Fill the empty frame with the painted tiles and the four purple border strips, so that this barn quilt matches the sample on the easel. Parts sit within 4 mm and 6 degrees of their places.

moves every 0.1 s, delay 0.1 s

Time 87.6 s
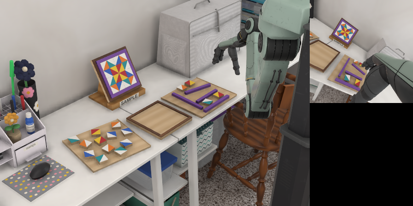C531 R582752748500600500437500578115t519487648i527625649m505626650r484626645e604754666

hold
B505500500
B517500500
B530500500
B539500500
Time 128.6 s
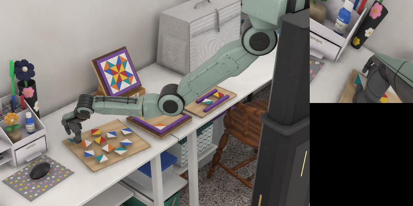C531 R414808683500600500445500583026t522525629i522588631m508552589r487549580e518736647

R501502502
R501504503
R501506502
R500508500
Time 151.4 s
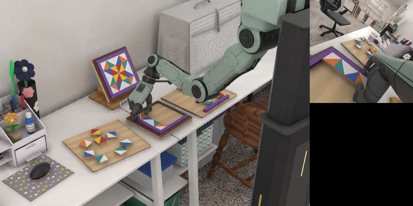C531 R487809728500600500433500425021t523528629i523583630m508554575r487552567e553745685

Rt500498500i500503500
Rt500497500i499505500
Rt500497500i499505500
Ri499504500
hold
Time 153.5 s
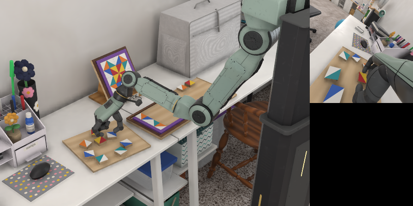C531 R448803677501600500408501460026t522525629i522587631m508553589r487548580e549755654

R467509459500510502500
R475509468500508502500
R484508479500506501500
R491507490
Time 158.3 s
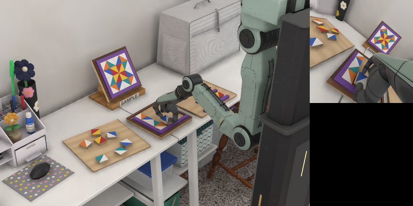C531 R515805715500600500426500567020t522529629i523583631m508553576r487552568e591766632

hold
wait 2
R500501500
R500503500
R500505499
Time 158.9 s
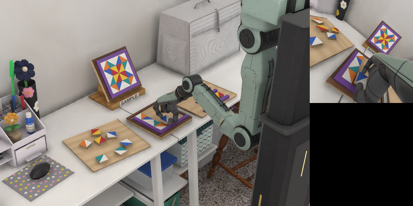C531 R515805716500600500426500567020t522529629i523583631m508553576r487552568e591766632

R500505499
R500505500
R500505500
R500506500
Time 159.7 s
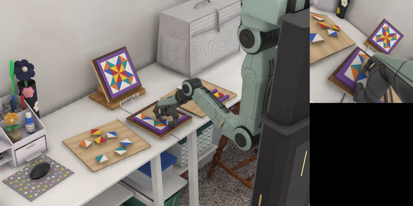C531 R515809715500600500426500567020t522529628i523583631m508553576r487552568e592766631

hold
hold
R500500500
hold
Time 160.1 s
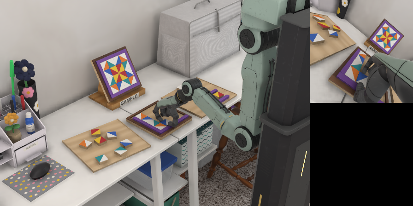C531 R515809715500600500426500567020t522530628i523583631m508553576r487552568e592766631

hold
hold
Rt502503500m500501500
Rt500501500i500497499
Rt499500500i500501500m500499500
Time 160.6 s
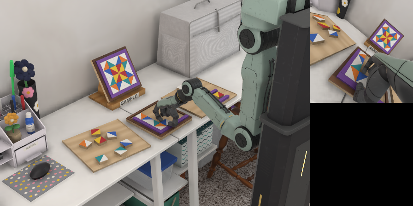C531 R515809715500600500426500567020t522530629i523583631m508554576r487552568e592766631

Rt500499500m500499500
Rt500499500
Rt500498500i500502500
Rt500497500i500502500
Rt500495501i500503500
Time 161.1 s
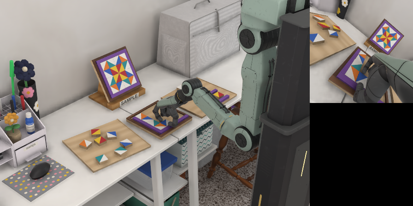C531 R515809715500600500426500567022t522528628i523585631m508553576r487552568e592766631

Rt500495500
hold
hold
R500498500
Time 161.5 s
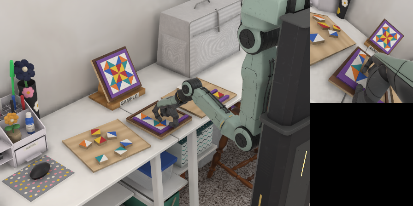C531 R515809715500600500426500567027t522524628i523587631m508553576r487552568e592766631

R500494499
R499490498t500501501i499501500m500499504r500499503
R497488497t500502501m500499507r500499506
R491488492m500500507r500499506
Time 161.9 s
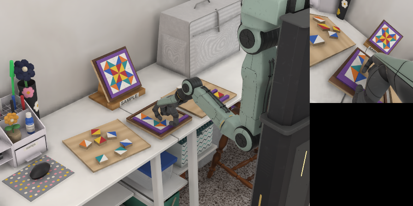C531 R515807714500600500426500567028t522523628i523587631m508553577r487552569e592766631

R483491483m500500508r500499506
R474493473m500500507r500498505
R465495465r500498505
R460498461
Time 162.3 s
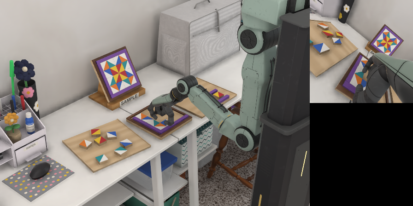C531 R508803707500600500426500567026t522525629i522588631m508552587r487550577e592766631

R459500460
R459501458m500500501
R458502457
R457505457
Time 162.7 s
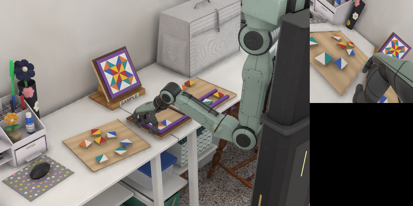C531 R488802686501600501426500567026t522525629i522588631m508552589r487548580e588766635

R458508458499499501500
R463509463
R471509471
R480508480
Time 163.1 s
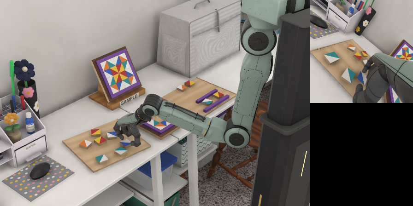C531 R470806669500600501426500567026t522525629i522588631m508552590r487548580e578765636

R489506489
R496503495
R499501499
hold
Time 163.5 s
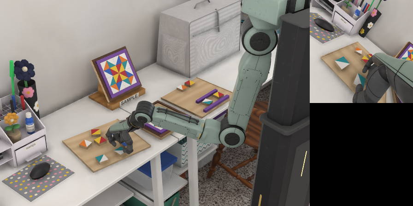C531 R466808664500600500425500567026t522525629i522588631m508552590r487548580e576765636

hold
hold
hold
R500504501
R500508501
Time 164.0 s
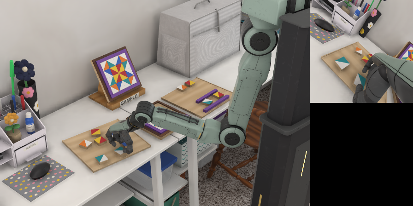C531 R466808664500600500425500567026t522525629i522588631m508552590r487548580e576765636

R500509500
R500508500
hold
hold
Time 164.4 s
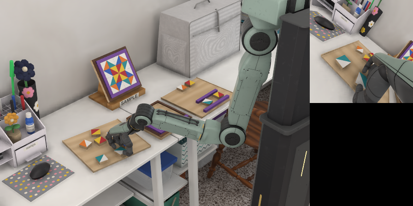C531 R466812665500600500425500567026t522525629i522588631m508552590r487548580e576765636

R500500500
hold
Rt500502500i500498500
Rt501505500i501494500
hold
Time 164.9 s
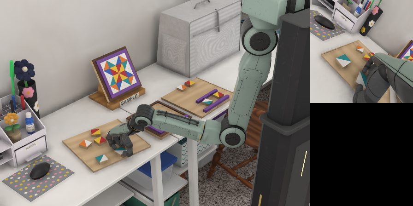C531 R466812665500600500425500567024t522526629i522587631m508552590r487548580e576765636

Rt500504500i501494500
Rt500498499i500499499
Rt500501499i500497498m500500498r500500498
R500499500i500497498m500499496r500500496
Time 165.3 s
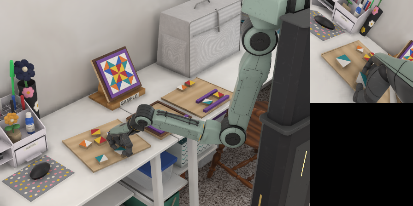C531 R466812665500600500425500567021t522528629i523583631m508552590r487548580e576765636

R500494500t500504499i500497499
R500487501t500504499i500496499m500500496r500500496
R502480502t500504499i501495499m500500496r500500497
R505476504m500500496r500500497
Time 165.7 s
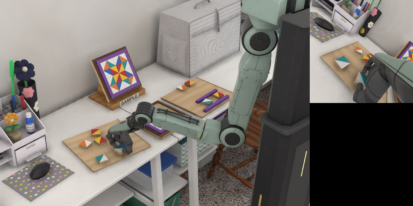C531 R466808665500600500425500567019t522529629i523582630m508552585r487549575e576765636

R511478511t500504498m500500496r500501497
R519483520
R529489530m500500496r500501497
R536493537
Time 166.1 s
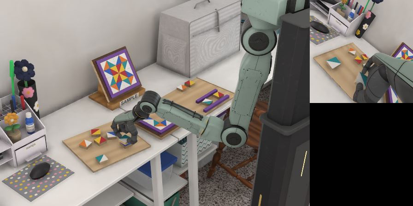C531 R475799673500600500425500567019t522529629i523582631m508552579r487550571e581765637

R540497541m500501497r500501497
R541499542
R541500542
R540501542m500502499r499501499
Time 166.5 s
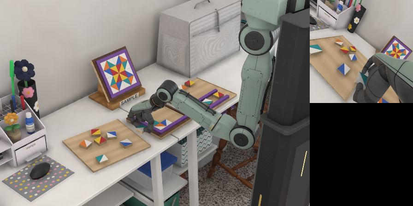C531 R492798692499600499425500566019t522529629i523582631m508553577r487551568e589766634

R540503541
R540504541501501499500
R539506540
R538509539
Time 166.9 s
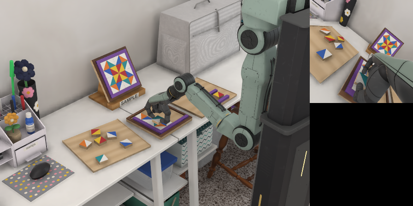C531 R510800710499600499426500567020t522529629i523582631m508554576r486551567e591766632

R532510533
R525510525
R515508516
R508506508
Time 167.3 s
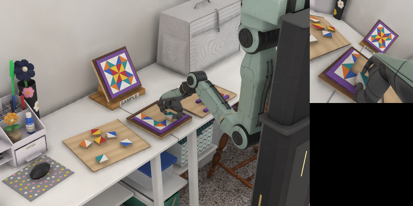C531 R521804722500600500426500567020t522529629i523582631m508554576r486551567e590766634

R503503503
hold
hold
hold
hold
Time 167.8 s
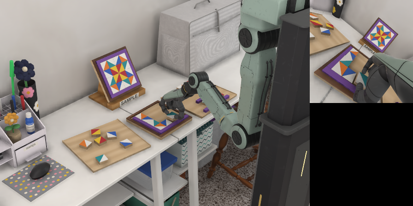C531 R522805723500600500426500567020t522529629i523582631m508554576r486551567e590766634

hold
R499502500
R499504499
R500505499
R500505500
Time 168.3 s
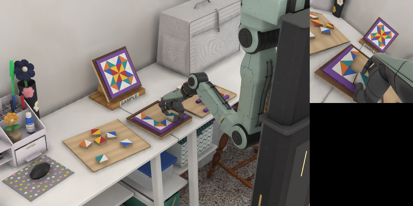C531 R522806723500600500426500567020t522529629i523582631m508554576r486551567e590766633

R500505501
R500505500
R500506500
R500505499
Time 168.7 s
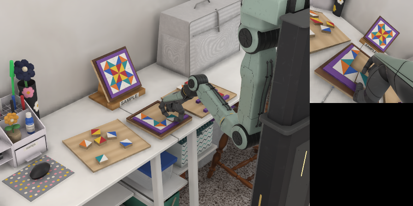C531 R522809723500600500426500567020t522529629i523582631m508554576r486551567e590766633

R499502497
R499501497
hold
hold
